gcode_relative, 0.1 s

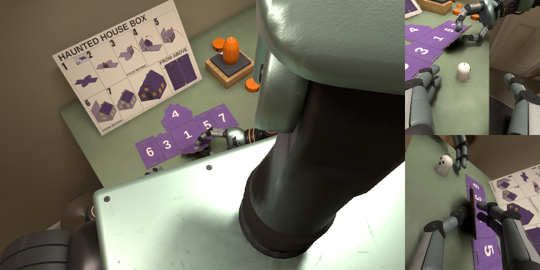R 458 -28 43, 33 87 -36, 69 4 72, 13, tips 0 -15 146, 12 15 146, -12 15 146. L 359 100 43, 32 -81 -49, -89 -43 14, 118, tips 0 68 145, 12 -67 147, -12 -67 147. Base. Camera -7 77 931, 49 -11 -86, -30 -95 -4

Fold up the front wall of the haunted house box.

T1 G91 G1 X0.1 Y-0.4 Z-0.1 A0.0 B0.0 C0.0 S4.8
T1 M100 (thumb) 0.0 1.5 0.0
T1 M100 (index) 0.0 -1.4 0.0
T1 M100 (middle) 0.0 -1.4 0.0
T2 G91 G1 X-0.3 Y-0.6 Z-0.6 A0.0 B0.0 C0.0 S117.7
